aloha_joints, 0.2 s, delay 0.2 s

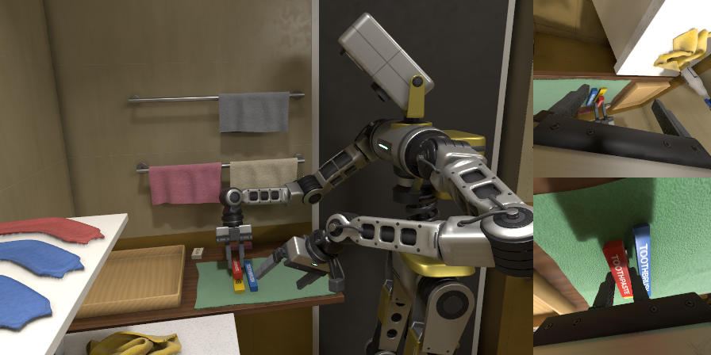R joints 49 6 -37 57 45 -92 -72, 538 -68 45, -4 25 -97, -98 -17 0, 26. L joints 7 79 -29 132 50 -39 -16, 409 239 154, 61 -38 -70, 79 41 46, 110. Torso joints 488. Base. Camera 438 1022 571, 0 -97 -23, -100 1 -3
[0.131, 1.379, -0.506, 2.304, 0.873, -0.677, -0.277, 1.00, 0.862, 0.105, -0.652, 0.994, 0.793, -1.611, -1.256, 0.23, 0.488, 0.000, 0.000, 0.000]

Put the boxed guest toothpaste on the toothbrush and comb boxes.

[0.131, 1.379, -0.506, 2.303, 0.873, -0.677, -0.277, 1.00, 0.855, 0.105, -0.654, 0.980, 0.791, -1.594, -1.266, 0.18, 0.488, 0.000, 0.000, 0.000]
